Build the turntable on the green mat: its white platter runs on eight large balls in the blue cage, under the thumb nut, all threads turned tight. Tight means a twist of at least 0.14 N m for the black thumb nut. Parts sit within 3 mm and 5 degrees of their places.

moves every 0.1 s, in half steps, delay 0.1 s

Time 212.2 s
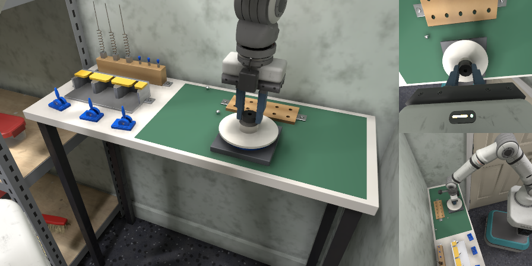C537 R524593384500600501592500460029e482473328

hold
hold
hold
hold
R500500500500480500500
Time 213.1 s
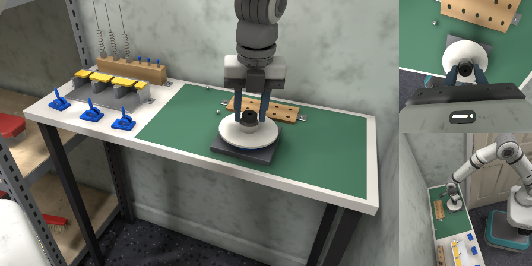C537 R524593384500600501599500512039e482473328

R502498499500382500500
R500498500500382500500
R500500500500382500500
R500500500500382500500
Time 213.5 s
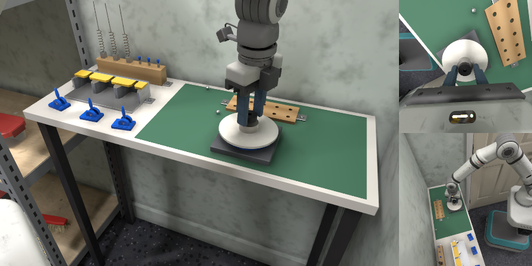C537 R524593384500600501558499581039e482473328

R499500498500382500500
R499500498500382500500
R500500500500382500500
R500500500499382498500
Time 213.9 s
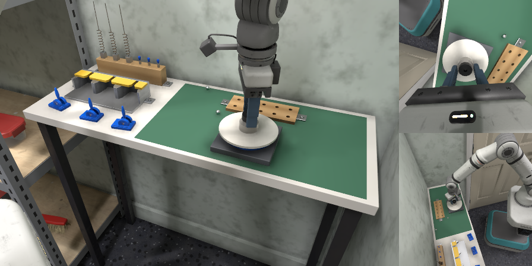C537 R524593384500600501470499595039e482473328

R500500500499382498500
R498498501500382500500
R500498500500382500500
R500500500500382500500
